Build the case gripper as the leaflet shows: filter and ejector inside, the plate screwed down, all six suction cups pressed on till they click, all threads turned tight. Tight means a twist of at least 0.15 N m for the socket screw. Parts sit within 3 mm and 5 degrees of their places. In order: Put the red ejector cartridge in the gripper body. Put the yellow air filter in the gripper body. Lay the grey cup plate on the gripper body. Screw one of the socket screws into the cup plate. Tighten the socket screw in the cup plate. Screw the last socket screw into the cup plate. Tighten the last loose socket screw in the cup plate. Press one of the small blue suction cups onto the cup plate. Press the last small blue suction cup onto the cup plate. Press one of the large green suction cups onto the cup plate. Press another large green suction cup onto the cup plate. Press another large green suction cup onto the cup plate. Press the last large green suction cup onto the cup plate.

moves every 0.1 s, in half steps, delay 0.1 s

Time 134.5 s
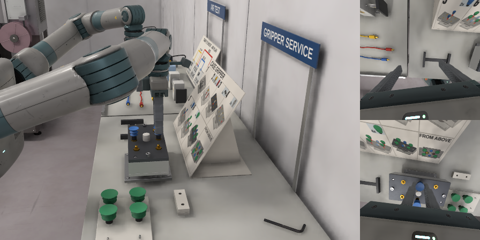C523 R483617508500600500514500401028e463551425 L455610601500600500534500406127e392561654

R497490497
hold
hold
R497498497
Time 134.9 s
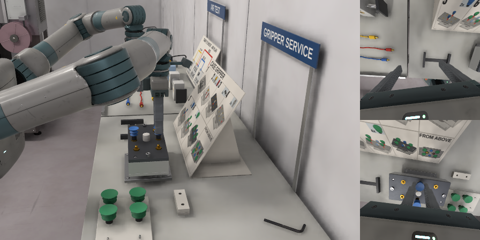C523 R483617508500600500514500401028e463550425 L456610601499600500534500406127e392561654

hold
hold
hold
R499498498500500500500
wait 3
R499498498500500500514
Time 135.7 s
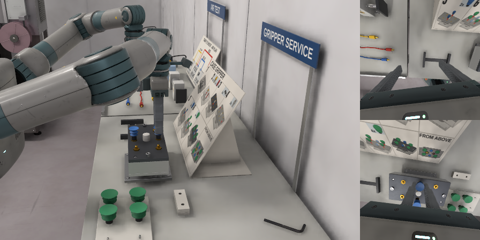C523 R483617508500600500514500401028e463550425 L455610601500600500534500406127e392561654

hold
hold
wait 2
R497482497
R497458497
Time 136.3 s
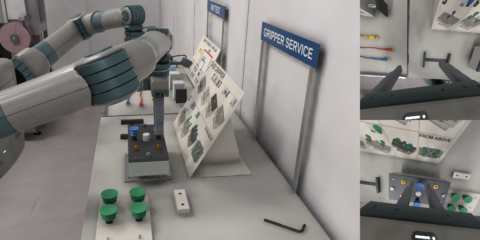C523 R483617508500600500514500401042e463551425 L455610601499600500534500406127e392561654

R491450471500500498503
R483462430500500498505
R474480388
R470490365500500500503e470500375
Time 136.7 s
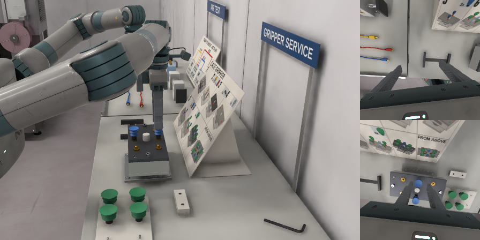C523 R483611506500600500514500401047e461548421 L455610601499600500534500406127e392561654

R468496358e462504371
R466500357e457510369
R465518361e457524376
R467540368500500502505e458538380
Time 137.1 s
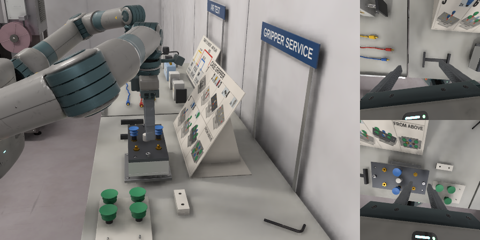C523 R478610482501600500514500401050e456548400 L455610601499600500534500406127e392561654

R471568379e461552391
R475590393e466562405
R481596419
R486588449
